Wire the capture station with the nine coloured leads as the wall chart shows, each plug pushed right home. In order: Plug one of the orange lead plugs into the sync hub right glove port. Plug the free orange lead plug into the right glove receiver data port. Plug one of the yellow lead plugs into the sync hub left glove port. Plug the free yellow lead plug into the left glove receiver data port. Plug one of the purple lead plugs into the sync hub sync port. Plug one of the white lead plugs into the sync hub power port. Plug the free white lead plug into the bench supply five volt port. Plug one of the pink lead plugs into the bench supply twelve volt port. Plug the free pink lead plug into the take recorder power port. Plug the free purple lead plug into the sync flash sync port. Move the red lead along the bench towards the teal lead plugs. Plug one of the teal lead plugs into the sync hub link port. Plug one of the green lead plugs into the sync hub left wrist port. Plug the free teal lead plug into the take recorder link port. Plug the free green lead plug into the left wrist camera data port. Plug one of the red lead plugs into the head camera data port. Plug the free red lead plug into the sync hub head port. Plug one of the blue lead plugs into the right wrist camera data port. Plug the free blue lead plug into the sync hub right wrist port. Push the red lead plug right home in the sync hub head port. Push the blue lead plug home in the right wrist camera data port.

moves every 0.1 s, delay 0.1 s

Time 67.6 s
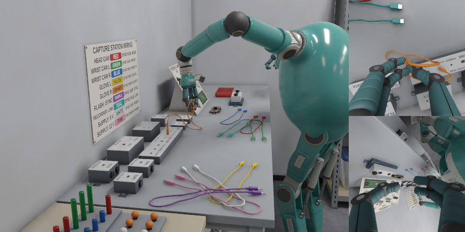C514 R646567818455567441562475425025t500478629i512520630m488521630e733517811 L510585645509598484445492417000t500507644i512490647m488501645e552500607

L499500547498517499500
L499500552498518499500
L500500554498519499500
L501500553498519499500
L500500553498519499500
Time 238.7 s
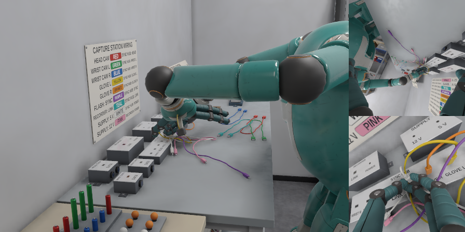C514 R485602607430570517550531581000t500494644i512514648m488498643e572545653 L503568491529567568404525516126t500602626i512398629m488398628e552525419

R500502500t500530479i500469483m500482489
R500503500
R500505500
R500506500
R500508500
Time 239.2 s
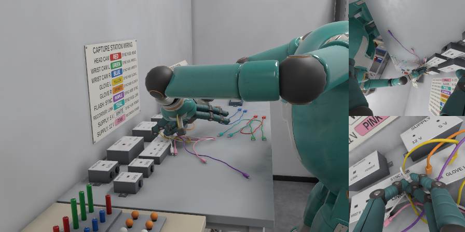C514 R485603606430569517550531581000t500495643i512514648m488496642e572546653 L503568491529567568404525516126t500602626i512398629m488398628e552525419

R500509500
R501511500
R501512501499500499500
R500512501
R501512501
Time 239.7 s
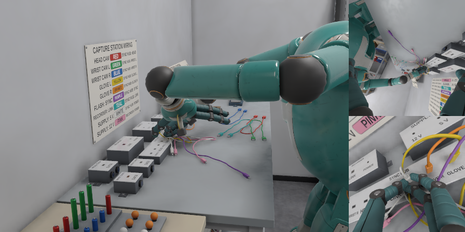C514 R485605606429569516549532581000t500495643i512513647m488496642e572547653 L503568491529567568404525516126t500602626i512398629m488398628e552525419

hold
hold
hold
hold
R500505501m500485490
R500499501t500520487i500477489m500493495
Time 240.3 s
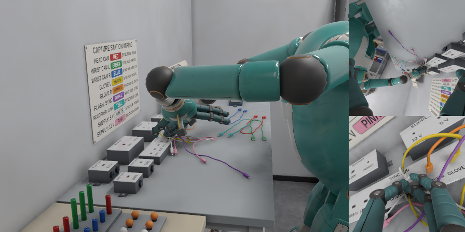C514 R485605606429569516549532581000t500495643i512513647m488496642e572547653 L504568491529567568404525516126t500602626i512398629m488398628e552525419

R500499501t500502498i500492496m500509502e498494501
R500499501t500489502i500503499m500520505
R502497500t500487502i500504499m500521504
R504495499t500486502i500504499m500521504
R508492498t500492501i500503500m500516503
